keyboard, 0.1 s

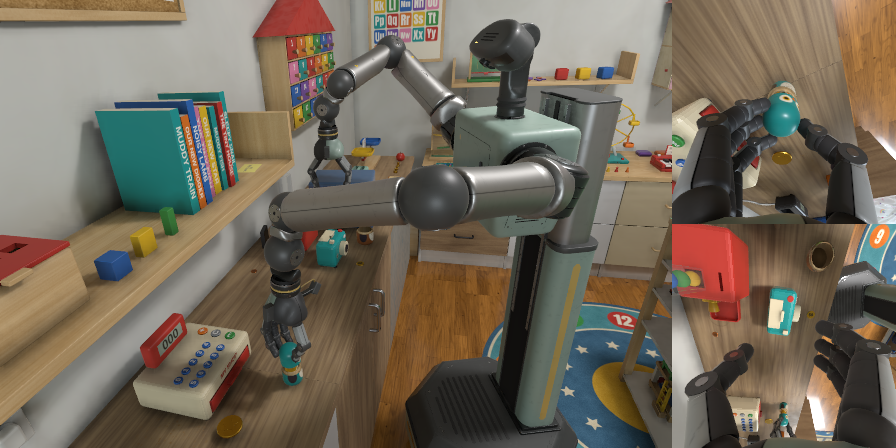R -41 439 1198, -1 100 -1, 100 1 -9, 71, tips 0 -45 145, 23 44 146, 0 44 146, -23 44 146. L -136 611 662, -7 100 -5, 71 1 -71, 36, tips 0 24 144, 23 -24 146, 0 -30 147, -23 -14 144. Base. Camera 1464, -2 43 90, 100 6 0

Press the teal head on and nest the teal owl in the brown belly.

L> f7 x15
